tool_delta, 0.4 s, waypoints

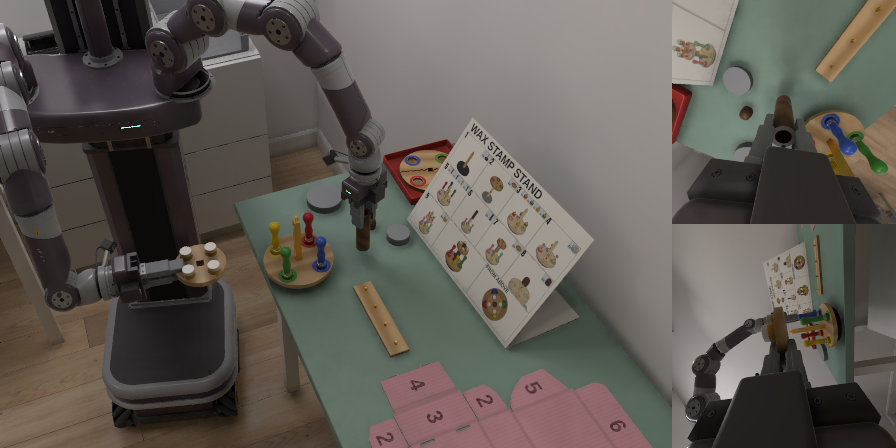R -318 1112 965, 97 0 24, 0 100 1, 11. L 57 1154 1154, 1 100 -1, -70 0 -71, 29. Base. Camera 1279, 0 71 70, 100 0 0

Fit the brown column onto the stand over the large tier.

R500500499500500500489 L459571376500499500490 B500500500
